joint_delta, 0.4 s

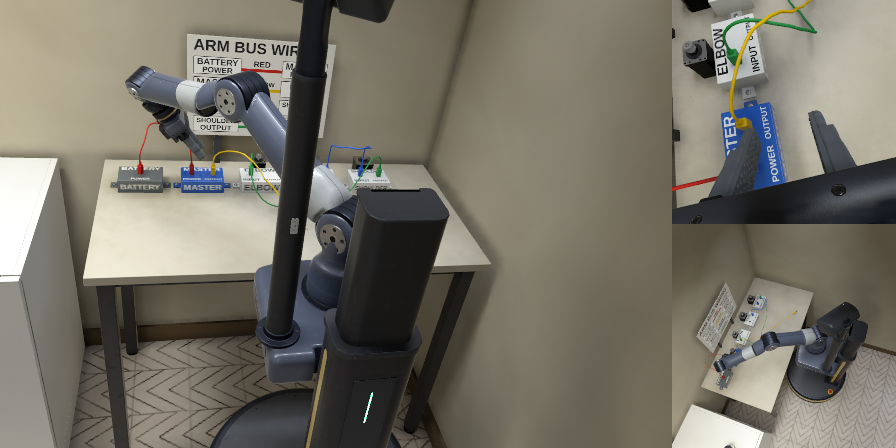R joints -41 66 34 -28 106 126, 547 288 152, -2 -61 -80, -100 -4 5, 46. Torso joints 483. Base. Camera -865 347 911, 78 -27 -56, -22 -96 15

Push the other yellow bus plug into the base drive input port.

R475342753535473301500
